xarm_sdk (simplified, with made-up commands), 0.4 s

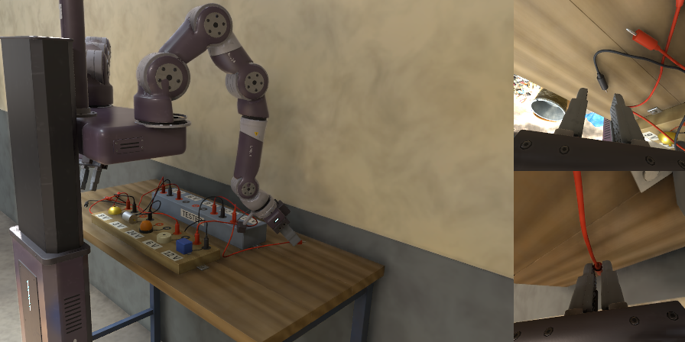R 399 -333 862, 60 -32 -74, 49 87 1, 11. L 140 409 886, -36 -22 -91, 52 -86 0, 33. Base. Camera -512 -1049 1348, 70 67 -25, 70 -71 5
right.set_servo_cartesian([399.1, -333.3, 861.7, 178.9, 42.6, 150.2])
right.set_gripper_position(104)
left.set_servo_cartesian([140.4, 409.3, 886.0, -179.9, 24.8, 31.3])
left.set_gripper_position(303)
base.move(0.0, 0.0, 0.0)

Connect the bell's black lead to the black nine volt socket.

right.set_servo_cartesian([380.7, -300.2, 928.6, 175.8, 30.1, 144.5])
right.set_gripper_position(0)
left.set_servo_cartesian([140.3, 409.5, 885.9, -180.0, 24.7, 31.2])
